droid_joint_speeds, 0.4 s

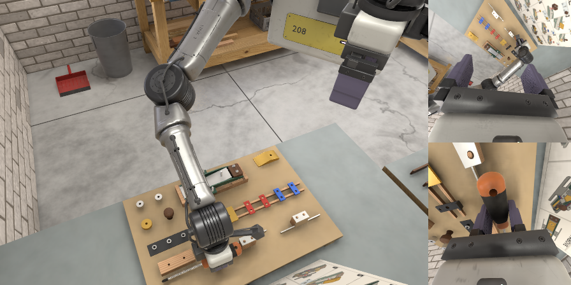R joints 63 9 -89 61 71 -72 -88, 578 -14 66, -1 8 -100, 61 79 6, 32. L joints 110 35 -78 117 116 -102 -4, 390 108 531, 1 -1 -100, 100 -2 1, 94. Torso joints 464. Base. Camera 807 115 808, -56 -33 -76, -52 86 0

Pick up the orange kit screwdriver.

[-0.27, 0.82, 0.43, 1.27, 0.31, 0.21, 0.70, 0.78, -0.17, -0.24, -0.07, 0.20, -0.24, 0.38, 0.46, 0.45, 0.000, 0.000, 0.000, 0.000]
